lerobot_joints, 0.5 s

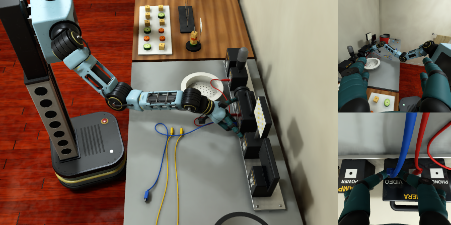R joints 32 26 27 71 23 -57 -110, 638 -592 931, 79 -25 -55, 29 96 -1, 14, tips 18 -19 131, 19 11 129, -19 92 115, -19 -92 115. L joints 57 28 -16 99 -61 88 -117, 432 65 1239, -18 -96 -22, -98 16 11, 112, tips 19 66 131, 19 -66 131, -19 -66 131, -19 66 131. Torso joints 674. Base. Camera 147 -1308 1981, 18 61 -77, 96 -29 0
{"right_j1.pos": 32.2, "right_j2.pos": 26.2, "right_j3.pos": 26.7, "right_j4.pos": 70.8, "right_j5.pos": 22.6, "right_j6.pos": -56.9, "right_j7.pos": -109.7, "right_grip.pos": 12, "right_thumb_x.pos": 18.2, "right_thumb_y.pos": -18.7, "right_thumb_z.pos": 131.0, "right_index_x.pos": 18.6, "right_index_y.pos": 11.4, "right_index_z.pos": 129.3, "right_middle_x.pos": -18.6, "right_middle_y.pos": 92.2, "right_middle_z.pos": 115.0, "right_ring_x.pos": -18.6, "right_ring_y.pos": -91.9, "right_ring_z.pos": 115.3, "left_j1.pos": 57.3, "left_j2.pos": 28.1, "left_j3.pos": -15.6, "left_j4.pos": 98.8, "left_j5.pos": -61.2, "left_j6.pos": 88.4, "left_j7.pos": -117.2, "left_grip.pos": 100, "left_thumb_x.pos": 18.6, "left_thumb_y.pos": 66.1, "left_thumb_z.pos": 131.0, "left_index_x.pos": 18.6, "left_index_y.pos": -66.2, "left_index_z.pos": 131.0, "left_middle_x.pos": -18.6, "left_middle_y.pos": -66.2, "left_middle_z.pos": 131.0, "left_ring_x.pos": -18.6, "left_ring_y.pos": 66.1, "left_ring_z.pos": 131.0, "t1.pos": 673.6, "forward.pos": 0.0, "left.pos": 0.0, "turn_left.pos": 0.0}

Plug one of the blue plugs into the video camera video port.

{"right_j1.pos": 31.4, "right_j2.pos": 26.1, "right_j3.pos": 27.0, "right_j4.pos": 71.9, "right_j5.pos": 22.5, "right_j6.pos": -57.1, "right_j7.pos": -109.4, "right_grip.pos": 0, "right_thumb_x.pos": 19.0, "right_thumb_y.pos": 9.2, "right_thumb_z.pos": 118.2, "right_index_x.pos": 18.6, "right_index_y.pos": -28.0, "right_index_z.pos": 98.8, "right_middle_x.pos": -18.6, "right_middle_y.pos": 91.2, "right_middle_z.pos": 116.5, "right_ring_x.pos": -18.6, "right_ring_y.pos": -91.0, "right_ring_z.pos": 115.8, "left_j1.pos": 57.2, "left_j2.pos": 28.2, "left_j3.pos": -15.5, "left_j4.pos": 99.2, "left_j5.pos": -61.2, "left_j6.pos": 88.3, "left_j7.pos": -117.1, "left_grip.pos": 100, "left_thumb_x.pos": 18.6, "left_thumb_y.pos": 66.1, "left_thumb_z.pos": 131.0, "left_index_x.pos": 18.6, "left_index_y.pos": -66.2, "left_index_z.pos": 131.0, "left_middle_x.pos": -18.6, "left_middle_y.pos": -66.2, "left_middle_z.pos": 131.0, "left_ring_x.pos": -18.6, "left_ring_y.pos": 66.2, "left_ring_z.pos": 131.0, "t1.pos": 673.6, "forward.pos": -0.1, "left.pos": 0.0, "turn_left.pos": 0.0}
